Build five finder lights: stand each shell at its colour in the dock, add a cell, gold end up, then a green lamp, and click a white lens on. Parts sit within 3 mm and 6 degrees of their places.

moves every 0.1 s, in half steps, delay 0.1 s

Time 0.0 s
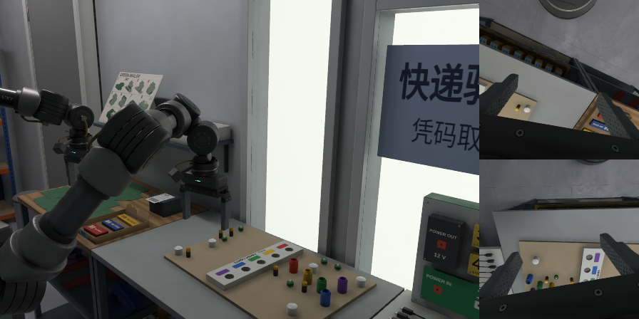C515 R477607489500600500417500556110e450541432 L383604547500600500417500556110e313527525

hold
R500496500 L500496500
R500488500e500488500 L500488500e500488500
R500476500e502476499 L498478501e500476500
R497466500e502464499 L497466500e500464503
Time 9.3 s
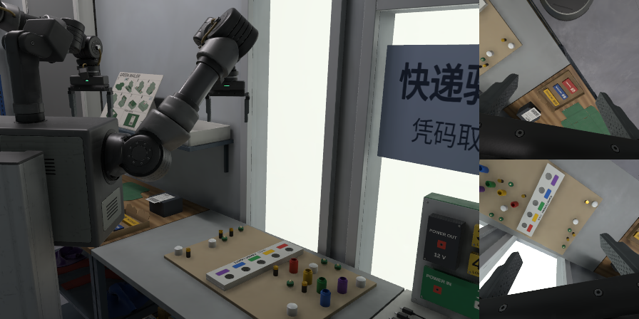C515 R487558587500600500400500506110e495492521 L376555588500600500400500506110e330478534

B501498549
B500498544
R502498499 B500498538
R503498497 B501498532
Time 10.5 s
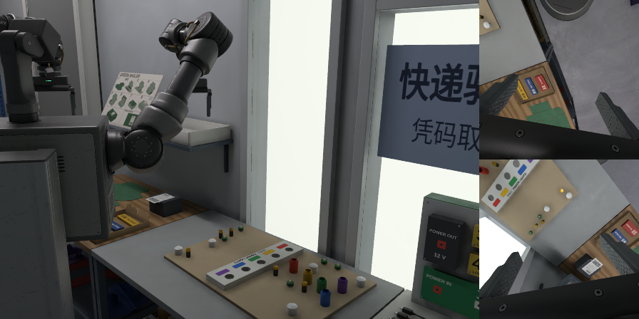C515 R458558609500600500402500482110e478492550 L350555584500600500402500482110e316478519

hold
hold
hold
hold
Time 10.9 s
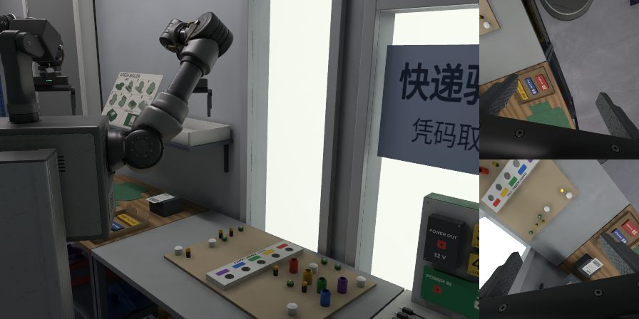C515 R458558609500600500402500482110e479492550 L350555584500600500402500482110e316478519

hold
R517516486500500500460e517500483 B500500500
R533532471500500500460e537498463
R552548453500500500460e558508454
R564558443500500500460e569518449
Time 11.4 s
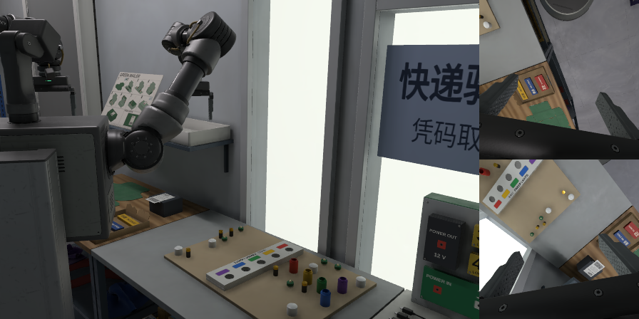C515 R461562606500600500402500482099e482492546 L349555584500600500402500482110e316478519

R570566440500500500460e574526445
R568566442e575534449
R567568440e569536449
R567566440e560536447
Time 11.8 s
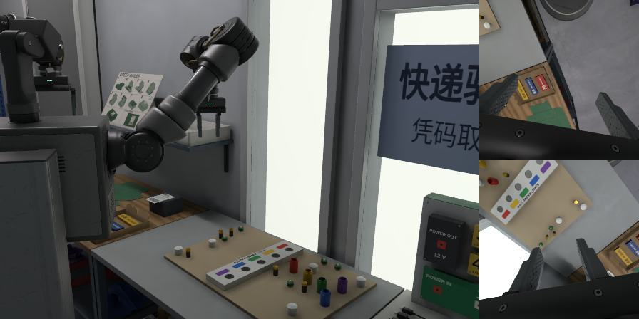C515 R476575594500600500402500482044e498498535 L350555584500600500402500482110e316478519

R567566440e550532444
R569566439e547532444
R569564439e551542446
R569566439e544540447
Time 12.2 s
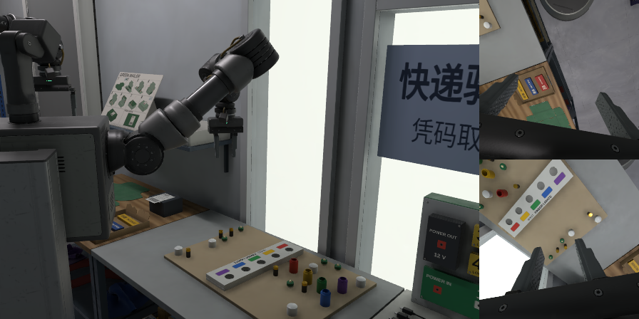C515 R490590581500600500402500482044e510505523 L350555584500600500402500482110e316478519

R568566442e531530447
R570566440e530532446
R569564439e528536447
R567566437
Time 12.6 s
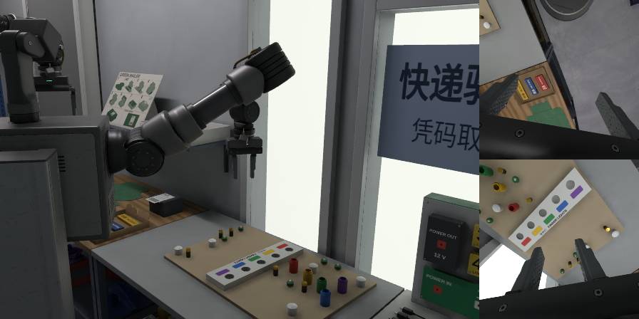C515 R505604569500600500402500482044e518514511 L350555584500600500402500482110e316478519

R569566439
R569566439
R569566439
R569566439
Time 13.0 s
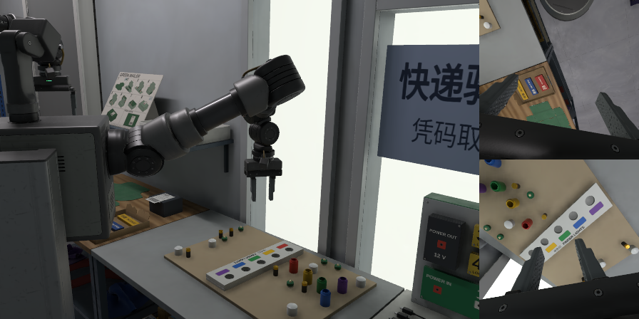C515 R519619556500600500402500482044e523521500 L350555584500600500402500482110e316478519

R569566439
R569566439
R569566439
R569566439
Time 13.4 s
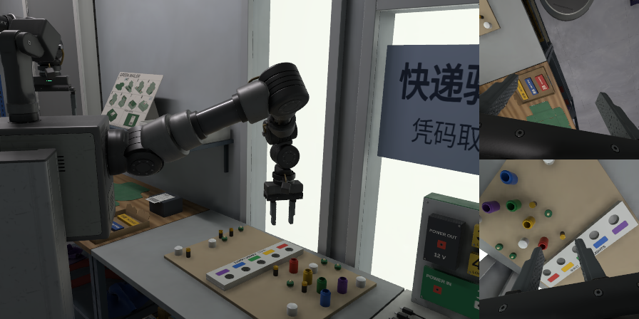C515 R534633543500600500402500482044e525525494 L350555584500600500402500482110e316478519

R569566439
R567568440
R564570443
R562572447
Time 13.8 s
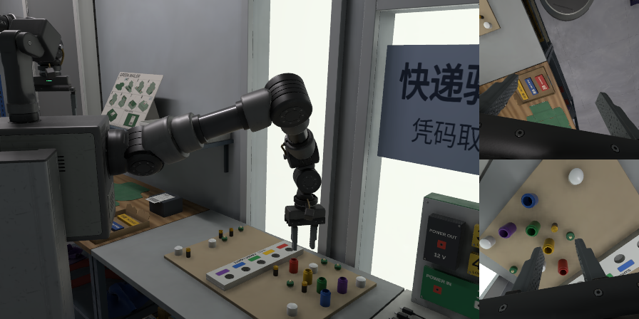C515 R549648530500600500402500482044e527532493 L350555584500600500402500482110e316478519

R555570453
R547566460
R531556471
R518546482
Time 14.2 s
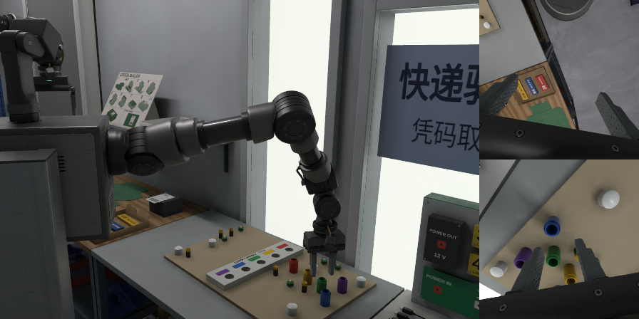C515 R560661521500600500402500482044e530542496 L350555584500600500402500482110e316478519

R508526494
hold
hold
hold
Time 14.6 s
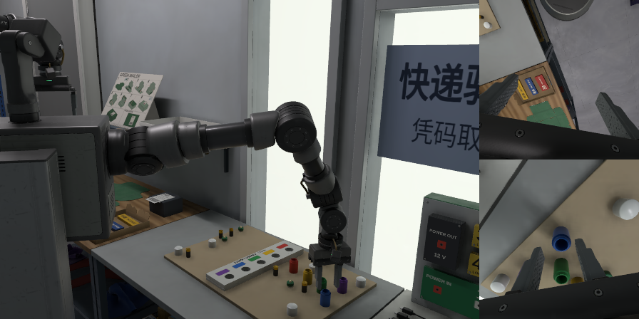C515 R564669517500600500402500482044e532547498 L350555584500600500402500482110e316478519

hold
R494518500
R493534501
R496540501
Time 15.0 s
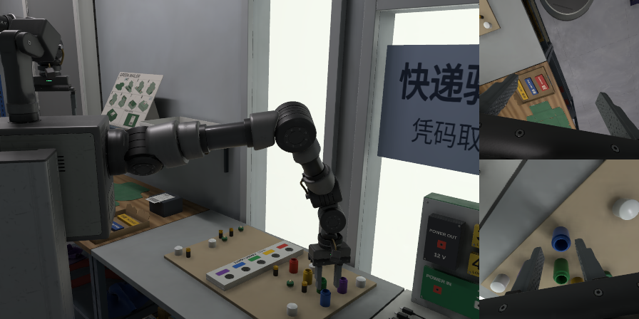C515 R563671517500600500402500482044e532548499 L350555584500600500402500482110e316478519

R500536500
R500528500
R500518500500500500500
hold
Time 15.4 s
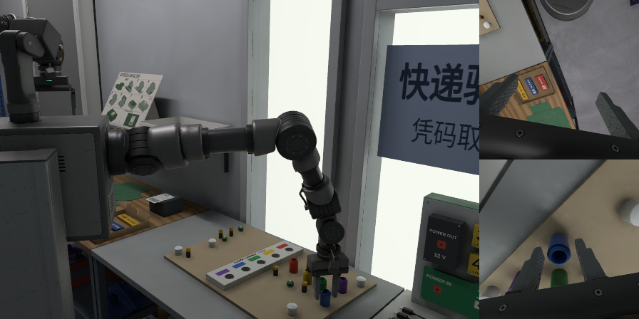C515 R563678518500600500402500482044e532554502 L350555584500600500402500482110e316478519

hold
hold
R500500500500500500480
hold
hold
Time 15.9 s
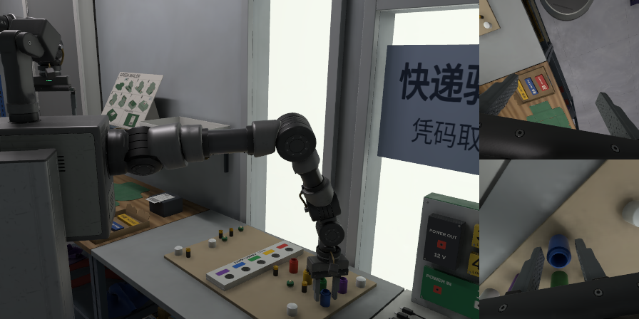C515 R563679517500600500402500482044e533555503 L350555584500600500402500482110e316478519

hold
hold
hold
R497486500500500500495
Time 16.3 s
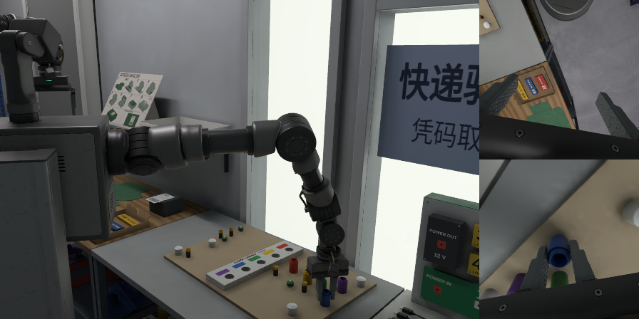C515 R563679518500600500402500482029e533555503 L350555584500600500402500482110e316478519

R497462500
R480448514
R452450536
R426466552
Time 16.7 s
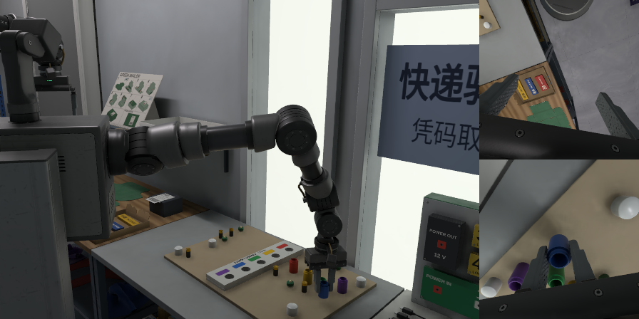C515 R561673519500600500402500482029e532549500 L350555584500600500402500482110e316478519

R416482561
R412494567
R412500567
R411502565
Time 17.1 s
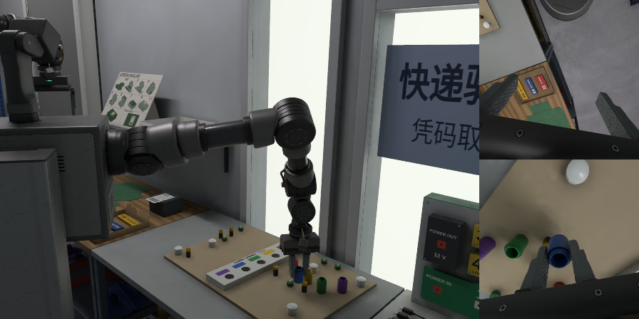C515 R542668533500600500402500482029e531546500 L350555584500600500402500482110e316478519

R410500564
R411500565
R410500567
R416502561
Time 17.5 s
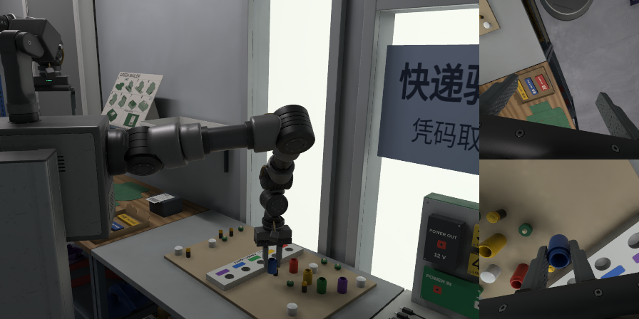C515 R523668547500600500402500482029e532551506 L350555584500600500402500482110e316478519

R423504558
R435506547
R450510534
R468510522
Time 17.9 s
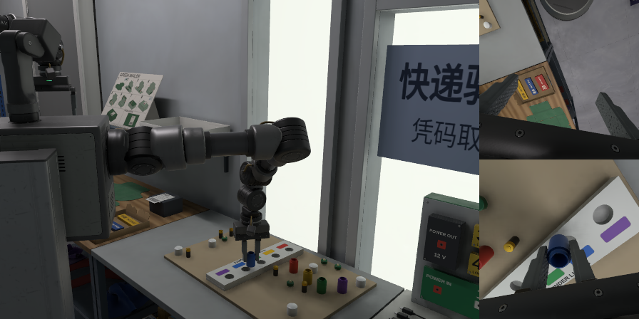C515 R508669558500600500402500482029e532560516 L350555584500600500402500482110e316478519

hold
R497500503
hold
hold
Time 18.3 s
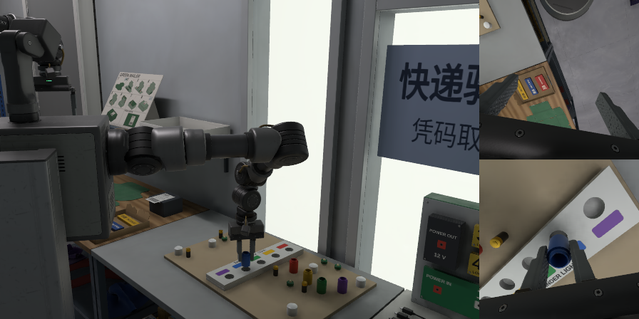C515 R505670560500600500402500482029e531563520 L350555584500600500402500482110e316478519

R502510499
R502520499
R500522500
R500520500
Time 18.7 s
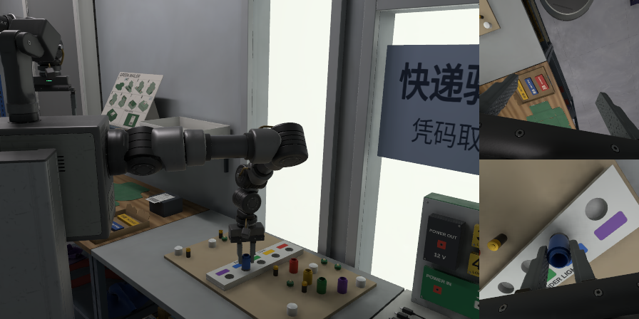C515 R505673560500600500402500482029e531564520 L350555584500600500402500482110e316478519

R500522500
R500520500
R499512498
hold
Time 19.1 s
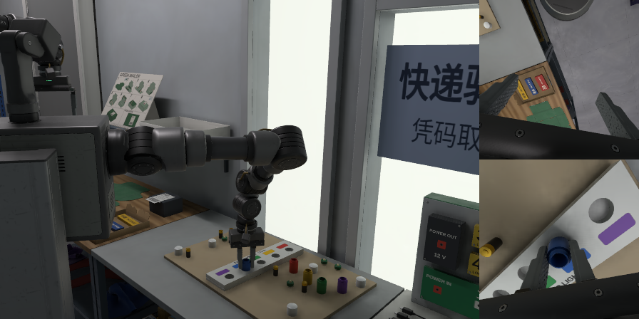C515 R505677560500600500402500482029e531566522 L350555584500600500402500482110e316478519

hold
R500500500500500500510
hold
hold
